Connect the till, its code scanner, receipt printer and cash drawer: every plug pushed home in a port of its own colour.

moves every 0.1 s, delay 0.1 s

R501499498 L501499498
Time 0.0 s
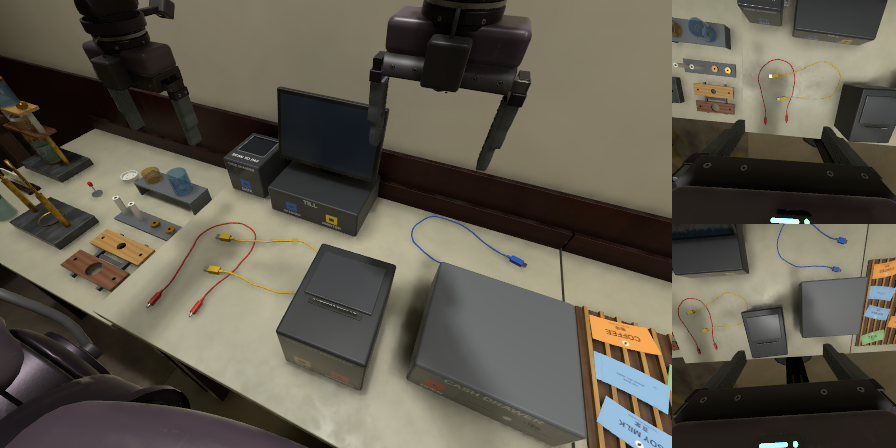C547 R529551323500600500592500461110e554484238 L435567359500600500592500461110e417496285

R502499499500501500500
R505498500501504502500
R512497502502511504500
R521495504502518506500
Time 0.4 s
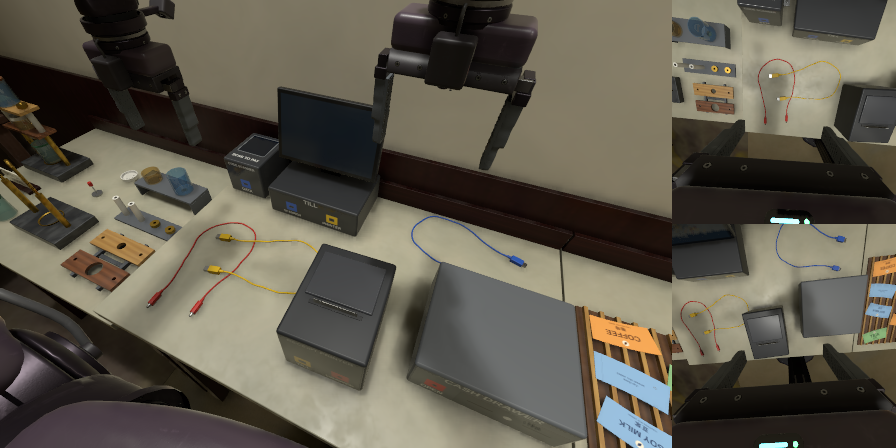C547 R531551324498600501590502456110e555484238 L435567359500600500592500461110e417496285

R530495506501524508500
R539496507501531510500
R548500506500536511500e544509504
R555505503497540512500e548513504
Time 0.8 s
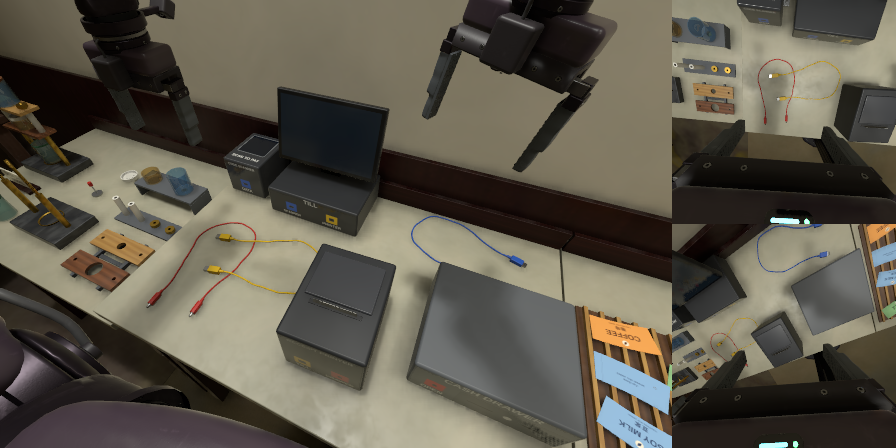C547 R545549327486599506563513424110e567485238 L435567359500600500592500461110e417496285

R560510499495543512500e549517502
R563517493492544512500e548520499
R563523487490544511500e546523496
R560527482488542510500e542525495
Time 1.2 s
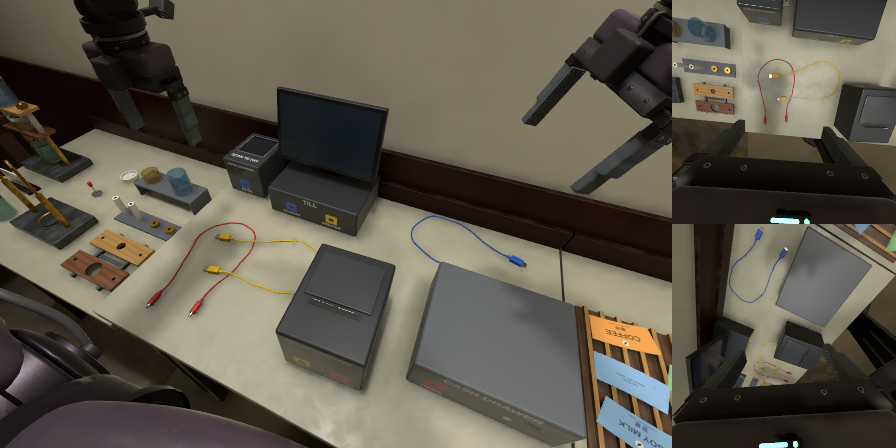C547 R568554327474596510508512401110e590492237 L434567359500600500592500461110e417496285

R554529477487539509500e537525494
R547530475486535507500e531523493
R538527475487529506500e524521494
R528522478489522504500e518517495
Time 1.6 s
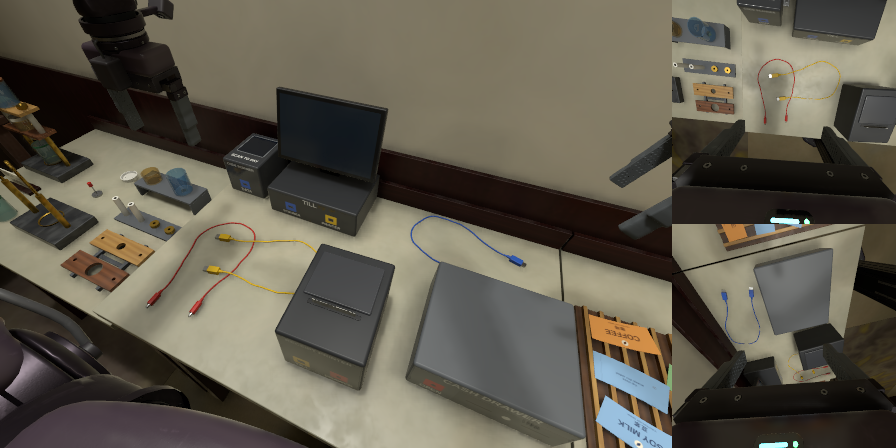C547 R594569317466594508445487418110e607503233 L434567359500600500592500461110e416496285

R519516483492515503500e512513498
R510509490496508502500
R503503496498503500500
hold
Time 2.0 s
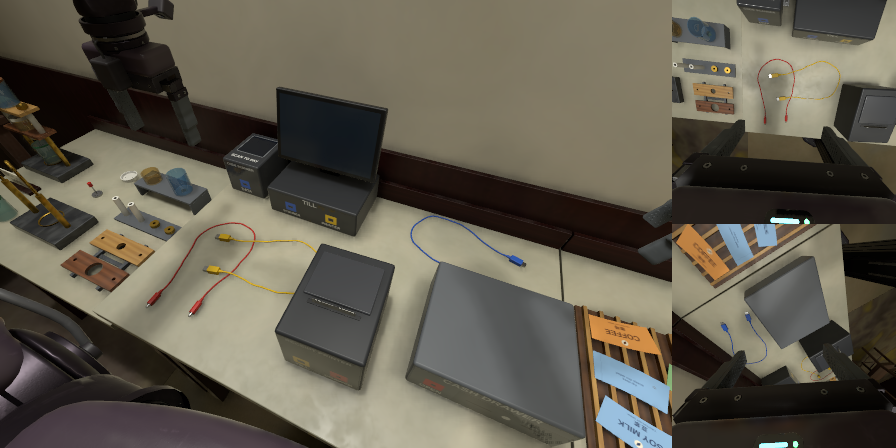C547 R602575311463593506430477432110e614509230 L434567359500600500592500461110e416496285

R499499499
hold
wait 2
R500499498
R500499497
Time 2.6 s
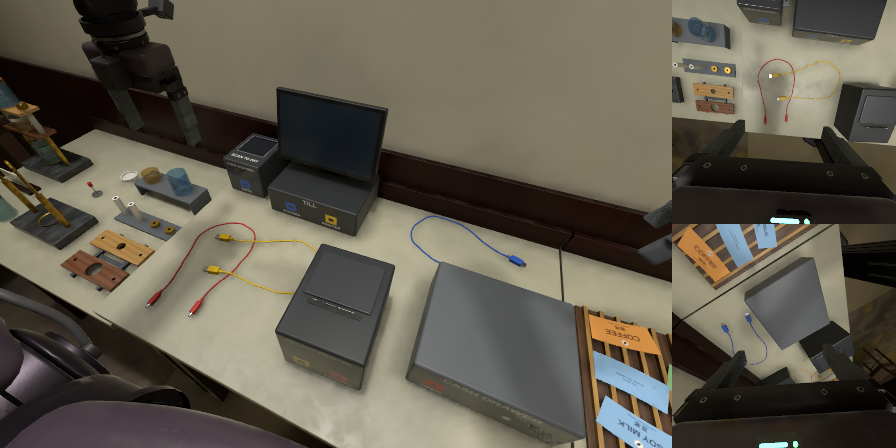C547 R602575311463593506430477432110e613509231 L434567359500600500592500461110e416496285

hold
hold
hold
B500502501
B502509504
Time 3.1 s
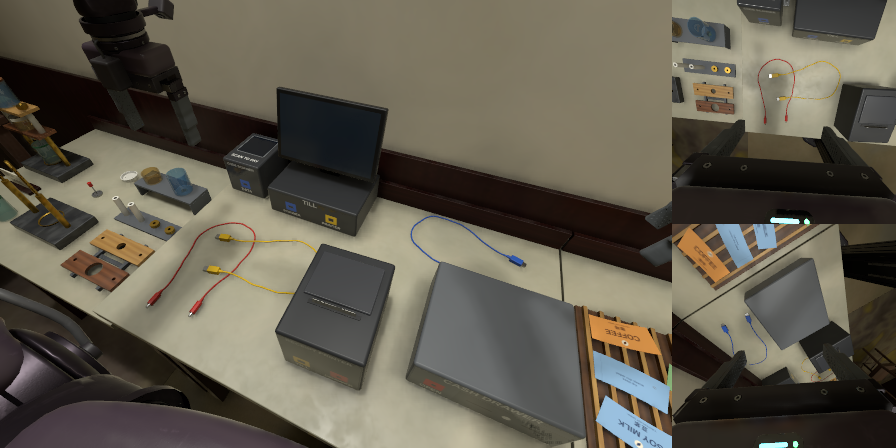C547 R602575311463593506430477432110e613509230 L434567359500600500592500461110e416496285

B503520508
L496501501 B505531513
B506540517
B507547520
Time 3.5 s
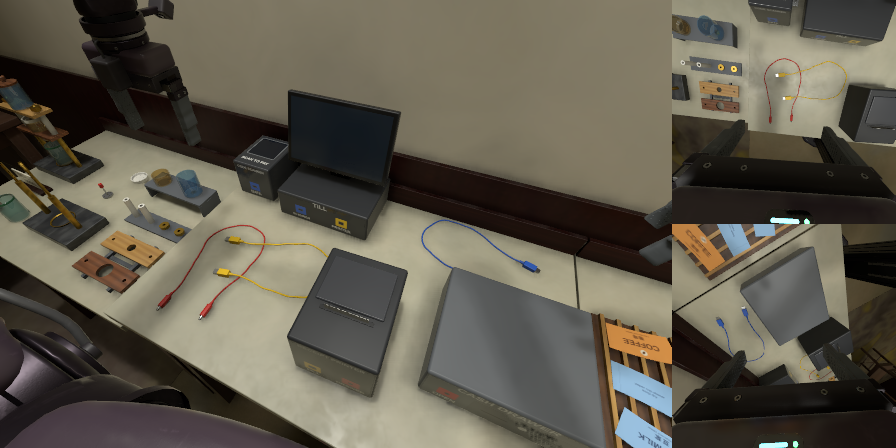C547 R601575312463593506430477432110e611509232 L433566360499600500592501461110e414496286

B508552522
B509556524
B508558524
B508558524
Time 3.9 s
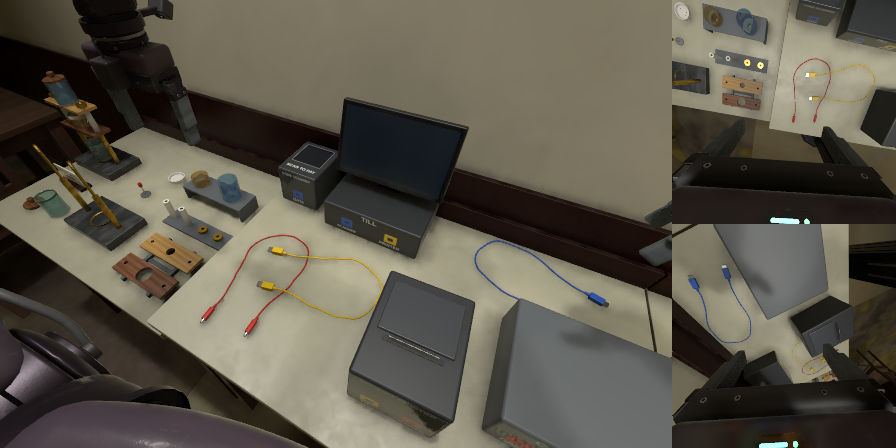C547 R602575311463593506430477432110e611509233 L434567359500600500592500461110e413496286

B508556524
B508553523
B507548521
B506541518
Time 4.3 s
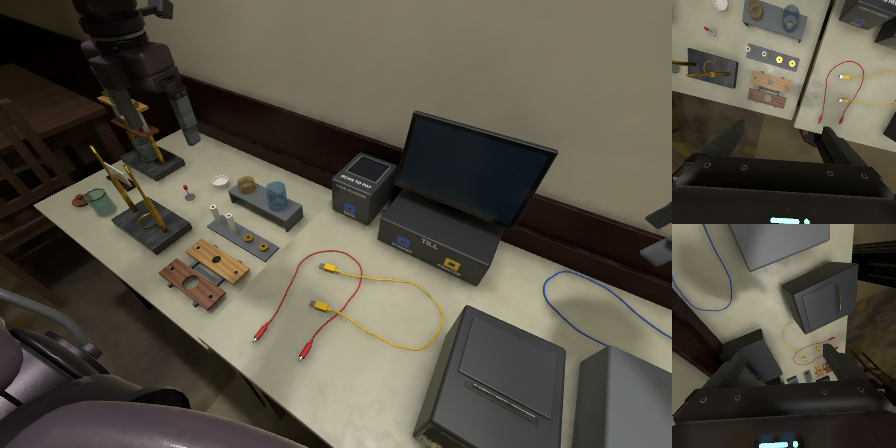C547 R602574311463593506430477432110e611509232 L434567359500600500592500461110e413496286

B505532514
B504523510
B502513505
hold
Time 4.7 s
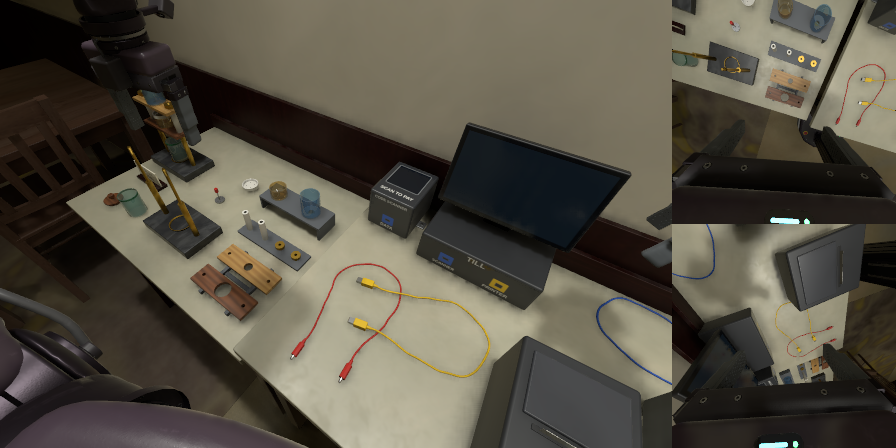C547 R603574311464593506430477432110e615509229 L435567359500600500592499461110e418496284

hold
R501499498
hold
hold
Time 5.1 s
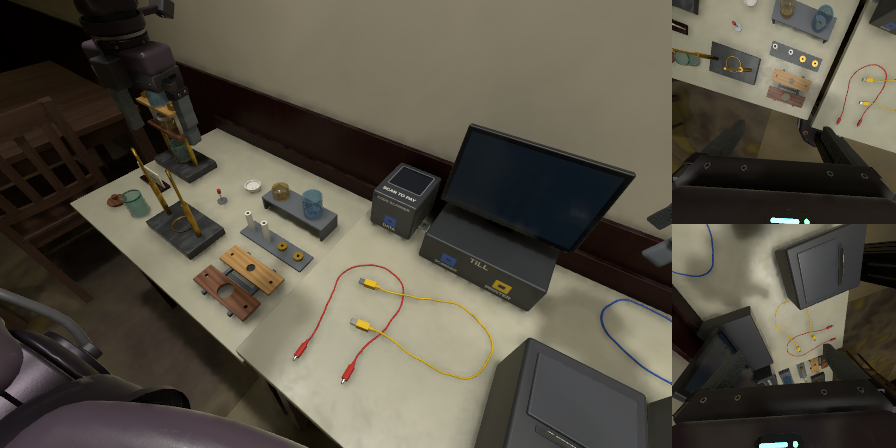C547 R602575311463593506430477432110e613509230 L434566359500600500592500461110e416496285

hold
hold
hold
hold
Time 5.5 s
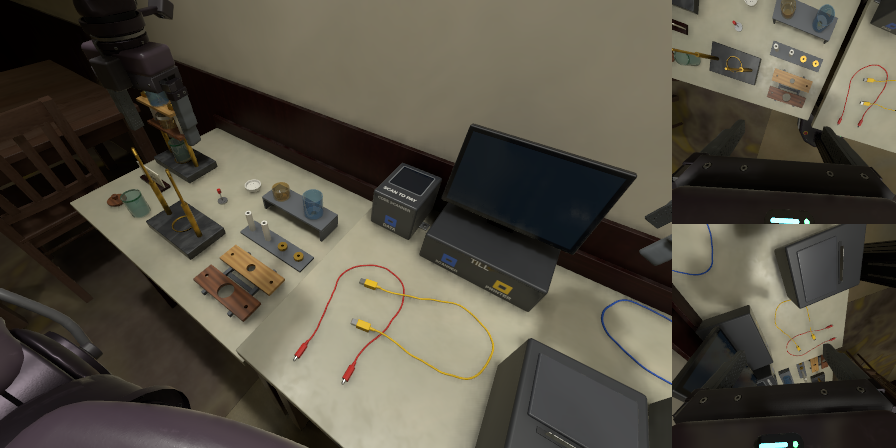C547 R602574311463593506430477432110e614509230 L434567359500600500592500461110e417496285

hold
L499500498
L496500498500501499500
L492501497500502498500
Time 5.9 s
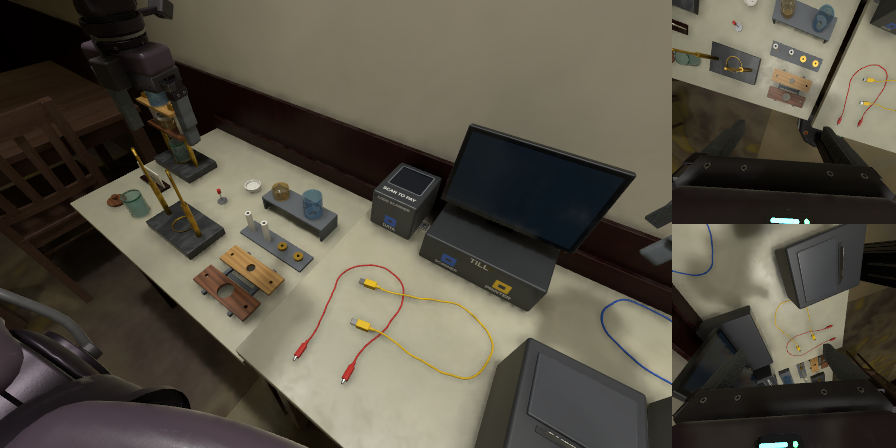C547 R602574311463593506430477432110e613509230 L434567359500600500592500461110e416496285

L489502496501502497500
L487503495501503496500
L486505494501505495500
L485507493501506495500
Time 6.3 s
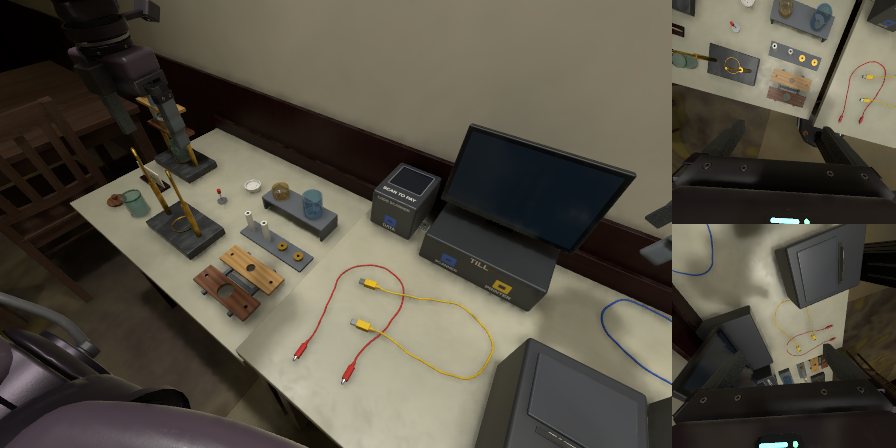C547 R602574311463593506430477432110e613509230 L430568358505600500590496457110e412498283

L484510491501507494500
L484513490501508493500e479517494
L486516490501509492500e477520495
L488519490502511491500e478522494
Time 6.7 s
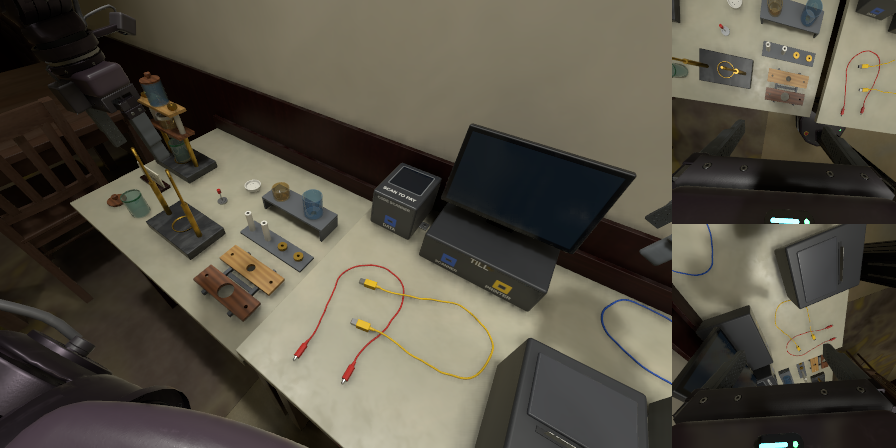C547 R602574311463593506430477432110e613509230 L423572355515599501584488447110e403504279

L493522490503513490500e478525494
L498525489503515489500e478528496
L504528490504517488500e480531499
L512530491505519488500e481535500
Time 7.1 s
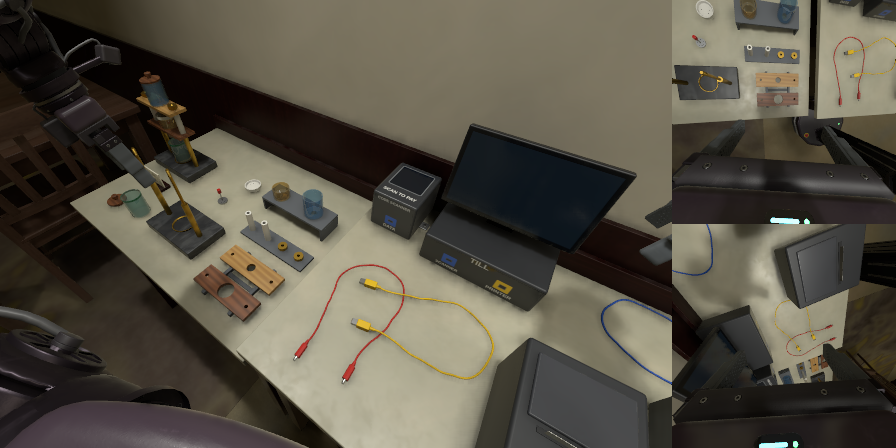C547 R602574311463593506430477432110e614509230 L419581352528596501572479434110e393515275

L520531491506521488500e484537504
L528530491507524487500e487539508
L536529492508526486500e490542512
L544527493510528486500e495541517
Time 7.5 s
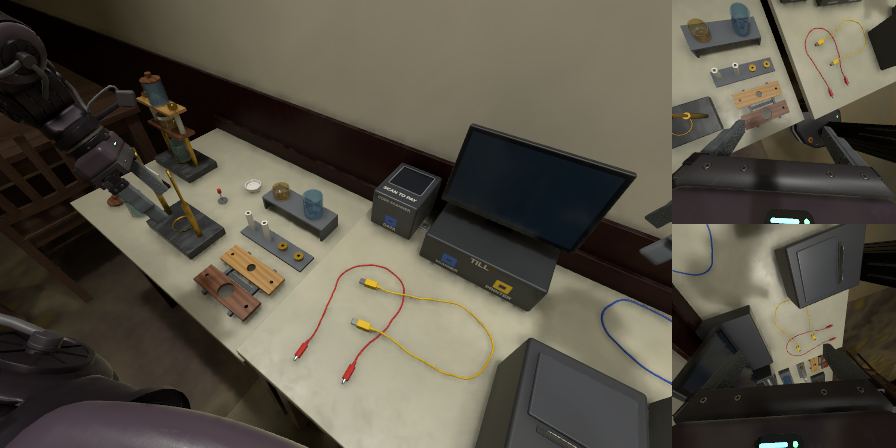C547 R602574311463593506430477432110e614509231 L428597348548588495538475411110e385531276

L552523492512530486500e499541520
L558518491513531485500e505539525
L563513490515533485500
L565508488517535486500
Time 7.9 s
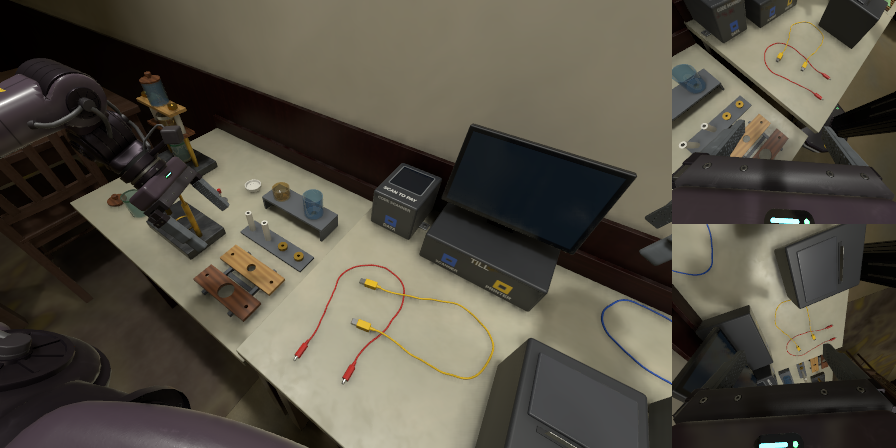C547 R602574311463593506430477432110e614509230 L450607345562577484489488401110e385549284

L567504485519537487500e520525536
L567499482520538487500e526518537
L570494477523542487500e532512541
L563494474522540489500e534505539
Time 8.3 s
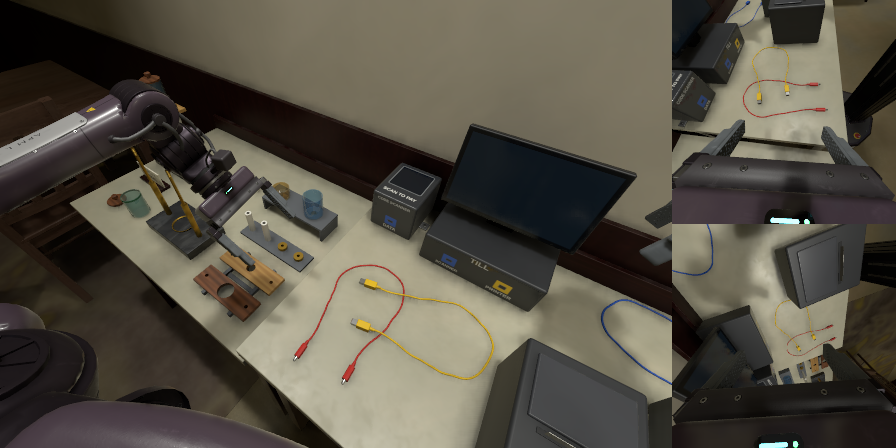C547 R602574311463593506430477432110e614509230 L479610340564570468439521423110e393560299

L555493474522539490500e535495534
L548492472523540491500e537488533
L541492472523540492500e539483531
L534494473523539494500e540478525
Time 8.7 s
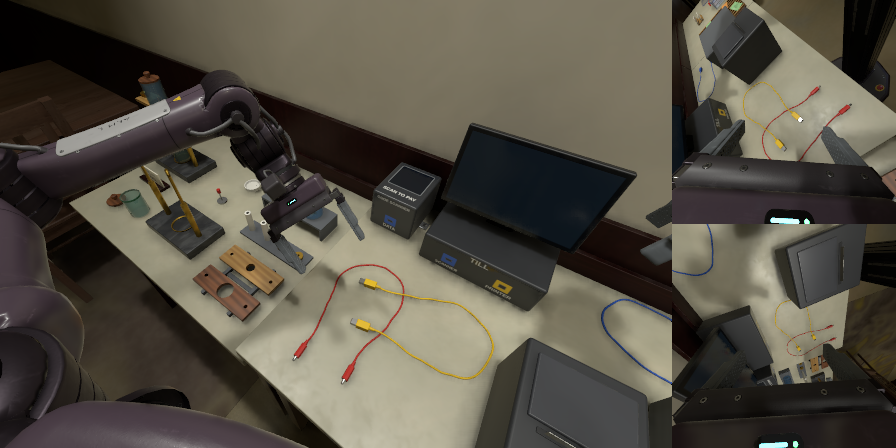C547 R602574311463593506430477432110e613509230 L504607328551574456414549484110e407558314

L527497476522538496500e539474522
L519499479521538498500e539470517
L513499483521537499500e538465511
L507501488520535501500e536464506
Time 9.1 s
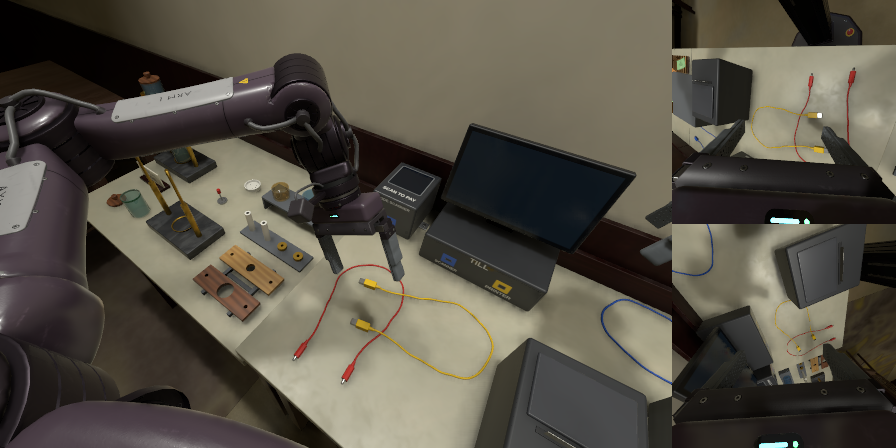C547 R602574311463593506430477432110e613509230 L516606318529587459429548551110e424547324

L501502493519533503500e535463501
L497501498518532505500e533463497
L494500502516530507500e531463493
L491500506515527508500e529465490
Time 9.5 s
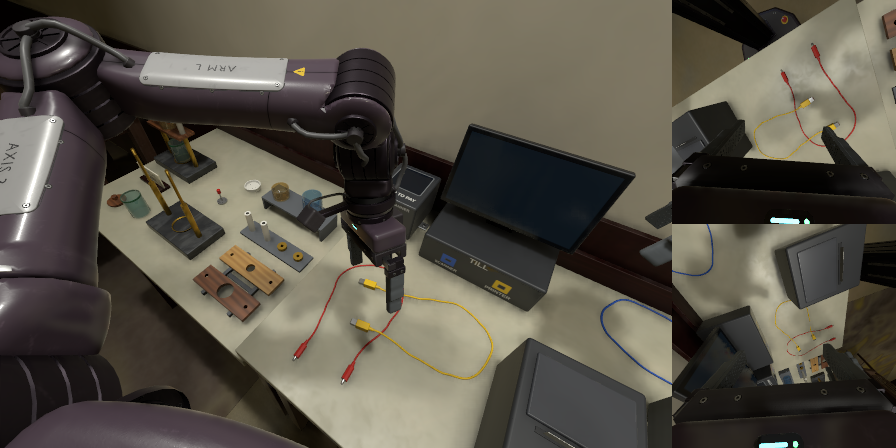C547 R602575311463593506430477432110e613509230 L518607315510596474461527588110e439530325

L489498509514524508500e524469488
L488497511513522509500e523471486
L487495513512520510500e522473484
L487494514510517509500e519476484
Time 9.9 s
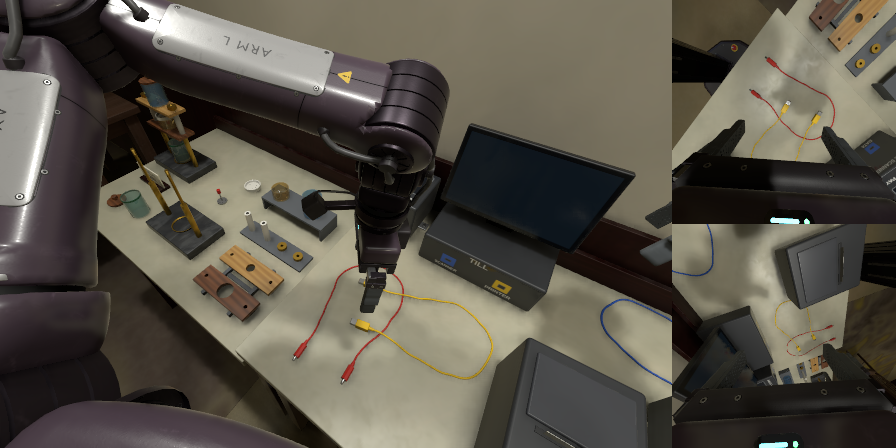C547 R602575311463593506430477432110e613509230 L514606319489599499503501600110e450515319

L487493513509515509500e516479485
L487492512508513508500e515482485
L488493511507510508500e512486487
L490493510506508507500e511489489
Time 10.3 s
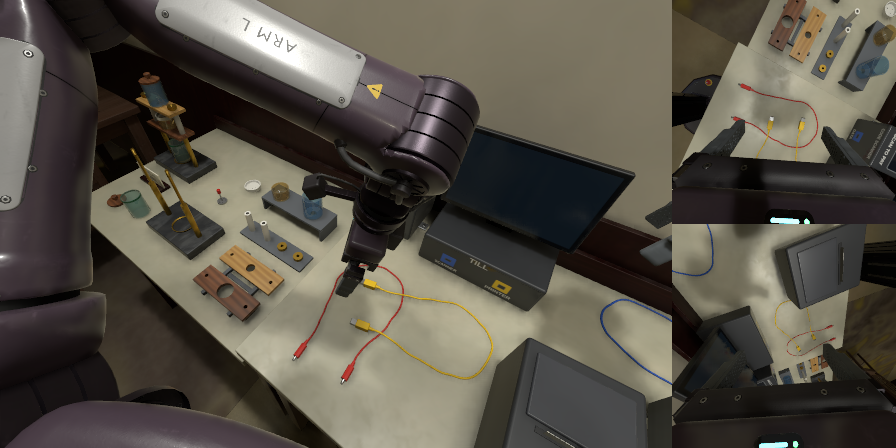C547 R602575311463593506430477432110e613509230 L508604325478596517527489596110e456505312

L492494508504506505500e509491491
L494495506503504503500
L495497504502503502500
hold
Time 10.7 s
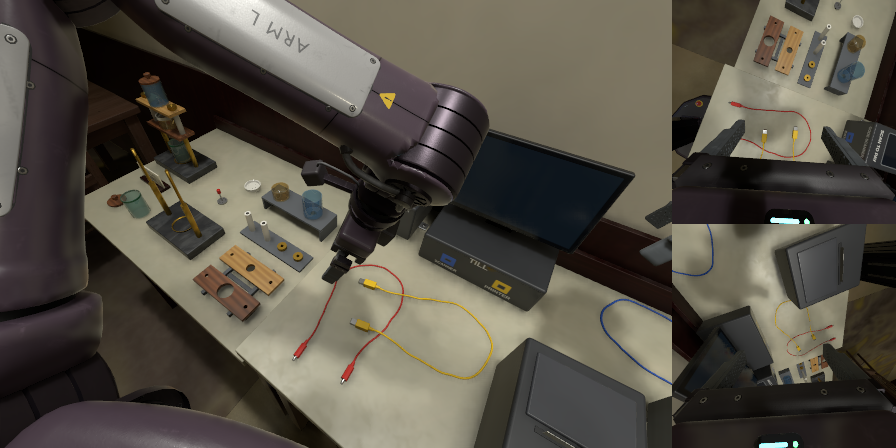C547 R602575311463593506430477432110e613509230 L505601329472592526538485591110e459501308

hold
L499499499
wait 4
L498499498
L497499498
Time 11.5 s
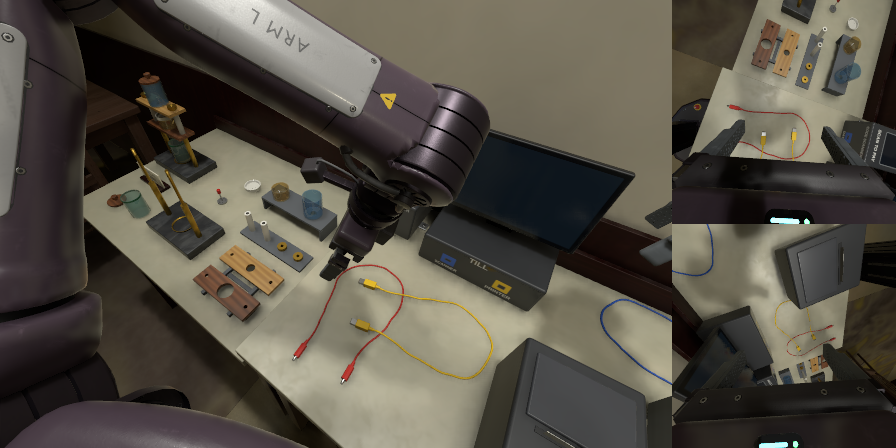C547 R602575311463593506430477432110e613509230 L505601330472592527539485591110e459501308

hold
hold
L499500500
R500500499500501499496
